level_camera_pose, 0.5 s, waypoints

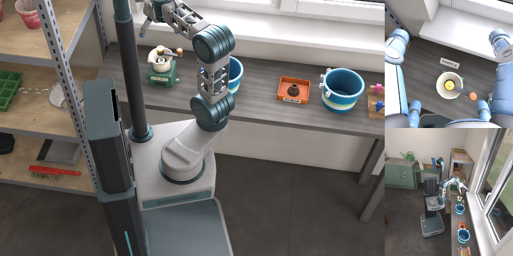R -140 1168 1445, -11 80 59, 78 43 -45, 160, tips 0 -92 158, 91 0 158, 0 92 158, -92 0 158. Base. Camera 1494, -1 79 62, 100 1 0
R465792611489580559578543455160t500500500i500500500m500500500r500500500 B500500500

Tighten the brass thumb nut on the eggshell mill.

R465791612489579561579544457160t500499500i502500500m500501500r499500500 B501500500
